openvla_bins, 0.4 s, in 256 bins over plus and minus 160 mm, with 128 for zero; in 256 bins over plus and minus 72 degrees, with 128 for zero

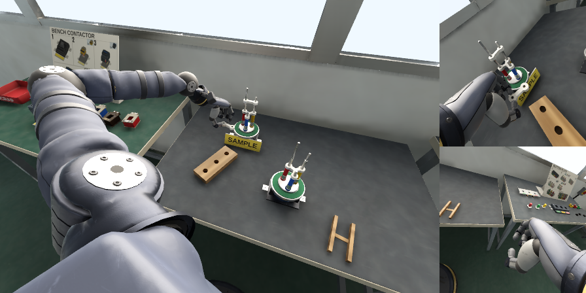R 495 383 141, -17 52 84, 76 -48 45, 11, tips 17 28 106, 18 66 108, 6 43 74, -10 40 66, -21 39 59. L 15 -83 733, 14 78 61, -79 46 -41, 6, tips 18 -31 107, 18 -60 108, 7 -45 63, -10 -43 56, -22 -42 51. Base. Head 50 47. Camera 606, 0 -68 -73

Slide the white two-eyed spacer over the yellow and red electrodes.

128 128 128 128 128 128 29 128 128 128 128 128 128 128 128 128 128 128 128 128 128 128 169 138 74 128 122 122 0 128 128 128 128 128 128 128 128 128 128 128 128 128 128 128 128 128 128 128 128
